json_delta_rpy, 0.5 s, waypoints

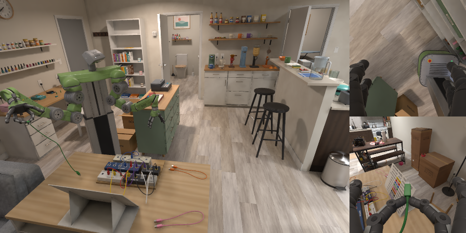R 508 -516 1338, 91 19 -37, 20 -98 0, 126, tips 18 -84 142, 18 82 143, -18 8 143, -18 -10 145. L 363 384 942, 0 0 -100, 0 -100 0, 126, tips 18 74 147, 18 -74 147, -18 -74 147, -18 74 147. Base. Camera 1777 -420 1775, -73 53 -43, 60 80 -4

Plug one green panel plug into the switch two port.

{"right": {"position": {"x": -0.1, "y": 0.3, "z": 0.2}, "thumb": {"thumb_x": -0.1, "thumb_y": 0.6, "thumb_z": 0.5}, "index": {"index_x": 0.0, "index_y": 0.2, "index_z": -0.1}, "middle": {"middle_x": 0.0, "middle_y": -13.0, "middle_z": -7.1}, "ring": {"ring_x": 0.0, "ring_y": 13.1, "ring_z": -6.3}}, "left": {"position": {"x": -0.1, "y": 0.2, "z": 0.0}}}
